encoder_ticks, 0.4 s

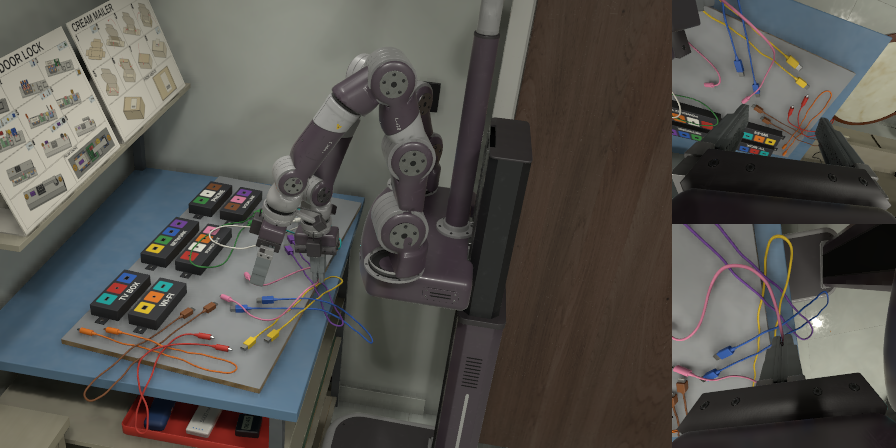R joints -57 22 26 103 8 31 -42, 237 116 95, -9 0 -100, -100 -2 9, 3. L joints 17 0 6 140 9 20 -20, 332 263 201, 24 2 -97, -10 100 0, 94. Torso joints 749. Base. Camera -19 1512 1074, 14 -85 -51, -98 -19 6
1398,2301,2343,3224,2144,2406,1575,3,2247,2044,2122,3646,2148,2275,1822,94,749,0,0,2048

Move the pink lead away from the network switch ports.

1402,2399,2337,3217,2257,2354,1463,18,2246,2035,2137,3638,2147,2277,1823,94,749,0,0,2048
